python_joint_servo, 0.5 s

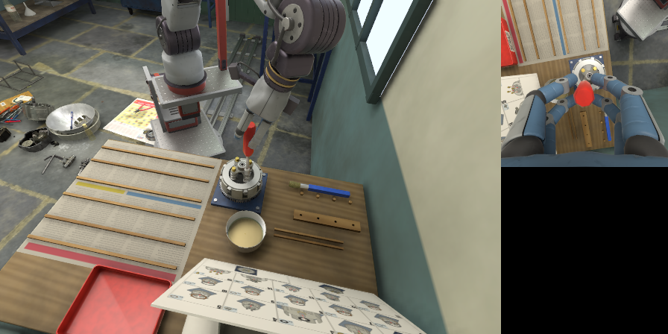R joints -6 34 76 -12 85 -127, 866 12 257, -22 -23 -95, -71 70 0, 19, tips 19 -17 146, 18 18 147, -18 17 146, -18 -18 146. Torso joints 391. Camera 1223 -175 626, -56 31 -77, 43 90 5
arm.servo_j([-0.108, 0.587, 1.321, -0.203, 1.488, -2.215])
arm.gripper.move(0.019)
arm.move_thumb(0.019, -0.017, 0.146)
arm.move_index(0.018, 0.018, 0.147)
arm.move_middle(-0.018, 0.017, 0.146)
arm.move_ring(-0.018, -0.018, 0.146)
torso.move(0.391)

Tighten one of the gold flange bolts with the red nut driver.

arm.servo_j([-0.158, 0.469, 1.518, -0.338, 1.243, -2.792])
arm.move_index(0.018, 0.018, 0.146)
arm.move_middle(-0.018, 0.017, 0.147)
arm.move_ring(-0.018, -0.017, 0.146)
